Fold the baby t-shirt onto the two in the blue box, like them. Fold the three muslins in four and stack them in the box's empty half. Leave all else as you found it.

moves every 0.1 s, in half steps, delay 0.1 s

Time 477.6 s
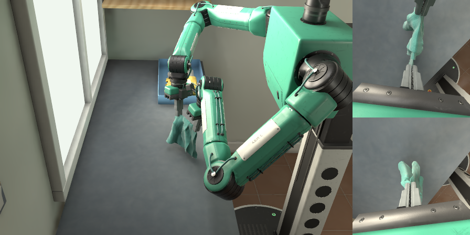C534 R510711567503598479585509553002e536632664 L527710541482598512584509554002e545689448

R469526476501500498500 L468528478501500498500
R465524475502500496500 L463526474502500496500
R463520474504500495500 L464520472504500495500
R461516473503500497500 L464516472504502495500
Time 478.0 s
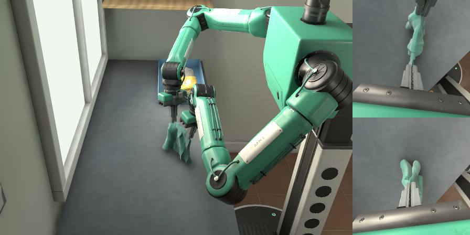C534 R504716563505598479585507553002e532636658 L520716537484598513584507554002e547688443

R461514473503500497500 L462516471503500497500
R461516475502500496500 L461516473503500497500
R461516475502500496500 L461516473502500496500
R461516473503500497500 L461518475502500494500
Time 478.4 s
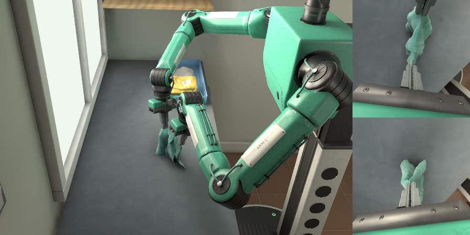C534 R495720557509598481585503553002e526638649 L511720532487598515584503554002e548687437

R463518474504500495500e472508447 L462520476504500495500
R462522476504498495500 L463522474504502495500
R464524476504498495500 L465522475504502495500
R466526477504500495500 L467524475504500495500
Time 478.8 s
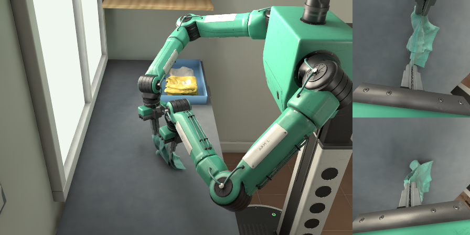C534 R486725551513598484584498553002e520640639 L502725526491598518585498553002e548686434

R466526477504500495500 L467528475504500495500
R467528480504500495500 L468530478503500493500
R469530481504500495500 L470530479503500493500
R469532481505500493500 L470532479505502493500
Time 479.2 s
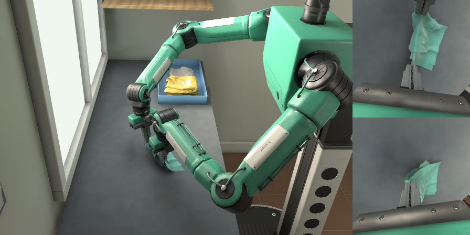C534 R479731546517598487584492554002e517645627 L494731521496598521584492553002e548685433

R469534481505498493500 L472534480505502493500
R471534481505498493500 L472534480505500493500
R473536482505500493500 L473534482506500492500
R473534482506500492500 L475534483506500492500
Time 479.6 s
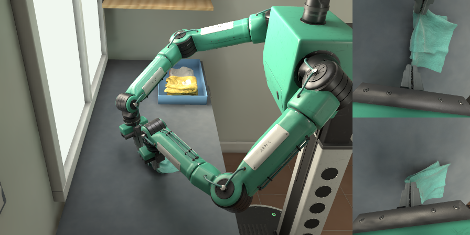C534 R472739542523597491583485554002e515650614 L487739517501597524584486552002e548685433

R475534483506498492500 L475532483506502492500
R478526486507498494500 L478524484505502493500
R485516489506500496500 L483516489504500495500
hold
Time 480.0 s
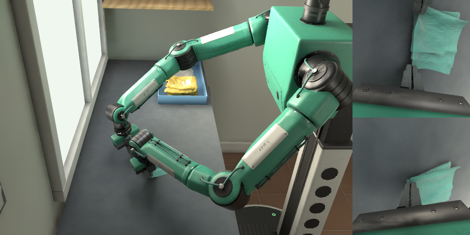C534 R465746538530595495581478554002e515655597 L482746513508596529584478550002e547686436

R499498502 L501500498
R501496503 L502498501500500500500
hold
hold
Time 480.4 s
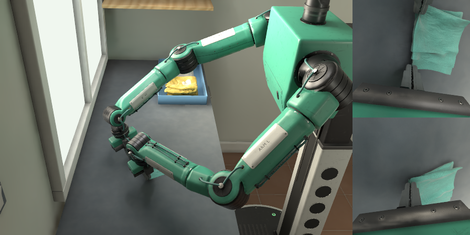C534 R464747537530595496581476553002e515656593 L480747512509595530583477550002e547686436

R500498500498498499510 L500496500498500499510
R498496499497498501524 L496496498497500501524
R495492496495500507500 L493492497495500507500
R492486494493502512506 L492486494494500510506
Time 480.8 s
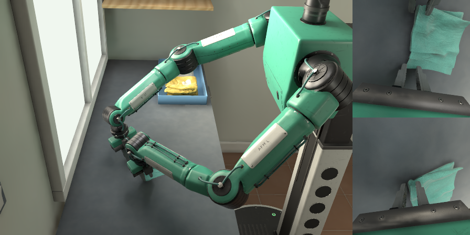C534 R464747537530595495581477554026e515656592 L480747512509595529583477550026e546685437

R493476495492502514500 L493474495492500514500
R494468498492502514500 L493470495489498515500
R498476499 L496478498
R500490500497500503500
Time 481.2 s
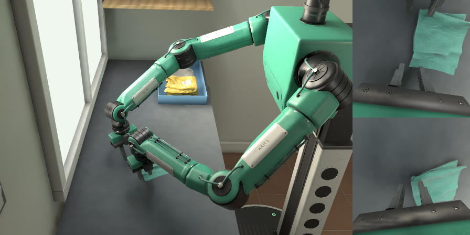C534 R462743536521597490583488554032e514653601 L478743511500597523585488552032e546684434

R503498499
R503498499500500500500 L502498501
hold
R504498502
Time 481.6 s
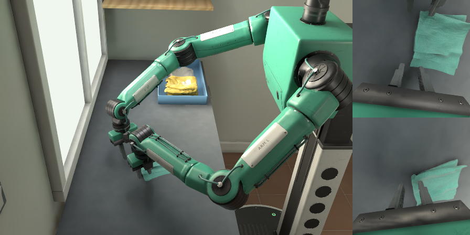C534 R462742536520597488583490554032e514653602 L477742511499598522585489552032e546683434

hold
R504498502 L503498503
R504496502
hold
hold
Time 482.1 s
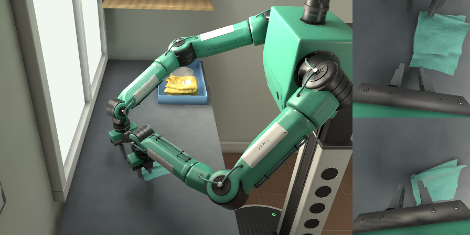C534 R462742536520597489583489554032e514653602 L478742511499598522585489552032e546683434

hold
R502488501500500506500 L507478494498502506503
R504476500499502513500 L512456486495504511500
R507468499499502517500 L520442472494506515500
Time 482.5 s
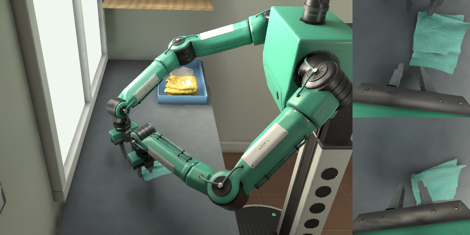C534 R462740536517598488584492554032e514652604 L478739510496598521585492552035e546683433

R509470495499500517524 L528438460493510517500
R512480492501500513500 L532442448491512516500e515470437
R515492491502500510500 L535450441488514514500
R517498490504500506500 L538458436488516512500
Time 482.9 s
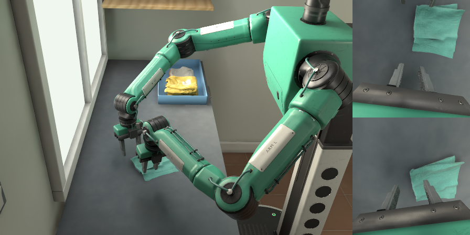C534 R464736534506599489584501554056e513647611 L484726501486598515589506545035e549678421

R522498490505502504500 L538462434489516511500
R524498488505500504500 L540468430488516508500
R524498488505500504500 L539472427487516505500
R526498489507500503500 L539478427487516505500
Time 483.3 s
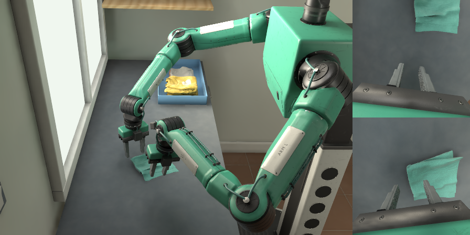C534 R468736532502600492584503554056e513646611 L493719485480598509593516533035e556671407

R526498489507500503500 L539480427487516505500
R526498489508500501500 L540484426487516505500
R526498489506500500500 L539486427488516504500
R522498490504500500500 L531490441490514502500
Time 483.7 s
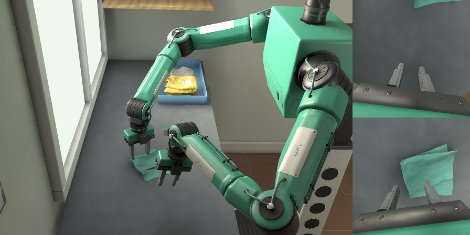C534 R473736529500600498585501553056e512645608 L501715469476597502595523519035e566664394

R516498494504500502500e497494486 L521494459493510501500
R509498499 L513496479
hold
R503500503 L501498503498500499500
